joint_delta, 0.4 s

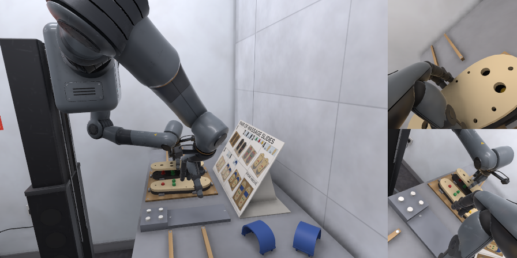R joints 35 92 -72 133 105 -36 -67, 327 -219 156, 0 0 -100, -11 99 0, 96, tips 17 -13 122, 29 107 123, 6 107 125, -13 40 67. L joints -15 5 -38 102 -38 -104 112, 355 181 70, -2 0 -100, -13 -99 0, 93, tips 17 10 123, 28 -100 124, 6 -98 124, -14 -43 57. Torso joints 816. Base. Camera 174 -812 479, 26 94 -23, 96 -27 -3

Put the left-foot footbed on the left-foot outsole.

R500500500500500500499500t500499500i500500500m500499500r500500500 L506499507483508515505485t501490503i499508501m500502500r500500500 B500500500
